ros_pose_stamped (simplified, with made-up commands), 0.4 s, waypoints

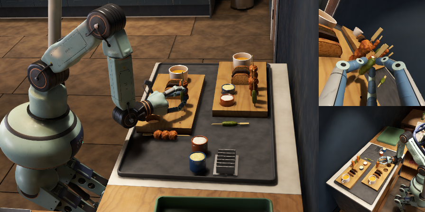R 462 47 913, 73 68 -1, 67 -72 17, 20, tips 0 -21 147, 15 9 146, -13 8 146. Base. Camera 717 -1623 1837, -18 85 -50, 98 16 -7
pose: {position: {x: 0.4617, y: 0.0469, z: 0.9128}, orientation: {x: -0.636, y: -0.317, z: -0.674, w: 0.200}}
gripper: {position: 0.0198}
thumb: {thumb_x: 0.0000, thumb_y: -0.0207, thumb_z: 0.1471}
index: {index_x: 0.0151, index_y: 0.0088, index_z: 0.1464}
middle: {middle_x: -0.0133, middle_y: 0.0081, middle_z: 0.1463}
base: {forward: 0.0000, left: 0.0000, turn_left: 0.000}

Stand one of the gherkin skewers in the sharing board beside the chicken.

pose: {position: {x: 0.4641, y: 0.0430, z: 0.8966}, orientation: {x: -0.636, y: -0.318, z: -0.674, w: 0.199}}
gripper: {position: 0.0053}
thumb: {thumb_x: 0.0000, thumb_y: -0.0159, thumb_z: 0.1454}
index: {index_x: 0.0131, index_y: 0.0055, index_z: 0.1453}
middle: {middle_x: -0.0121, middle_y: 0.0050, middle_z: 0.1453}
base: {forward: -0.0002, left: 0.0000, turn_left: 0.000}
